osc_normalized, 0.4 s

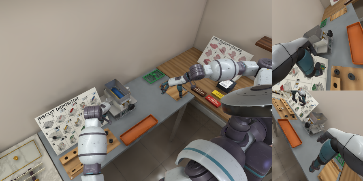R 506 -244 1085, 0 0 -100, 87 49 0, 112, tips 21 -9 153, 33 121 156, 9 125 155. L 678 224 1032, 17 2 -99, -52 85 -8, 19, tips 24 -31 133, 25 -86 135, 9 -54 92. Base. Camera 27 564 2052, 50 -47 -73, -66 -75 4

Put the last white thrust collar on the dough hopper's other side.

[0.000, 0.000, 0.000, 0.000, 0.000, 0.000, -0.89, 0.000, 0.000, 0.000, 0.000, 0.000, 0.000, 0.000, 0.000, 0.000, -0.232, 0.528, -0.209, 0.072, -0.003, -0.448, 0.68, 0.000, 0.000, 0.000, 0.000, 0.000, 0.000, 0.000, 0.000, 0.000, 0.000, 0.000, 0.000]
